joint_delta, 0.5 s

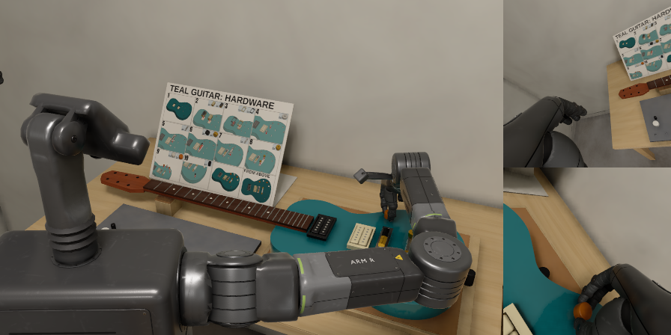R joints 66 82 -56 80 82 -55 -1, 506 -587 66, 1 -7 -100, 100 -4 1, 16, tips 16 31 124, 24 63 125, 5 62 125, -10 43 56, -22 42 51. L joints 139 51 -68 94 96 -115 46, 388 268 461, 1 -1 -100, -100 0 -1, 96, tips 15 12 123, 21 -106 124, 4 -106 125, -13 -107 122, -28 -104 102. Torso joints 226. Base. Camera -529 -264 817, 86 2 -51, 1 -100 -2

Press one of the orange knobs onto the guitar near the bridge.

R505500504503498489502485t500508498i500496499m500496499r500500500l501499500 L500502500500500500499500 B500500500
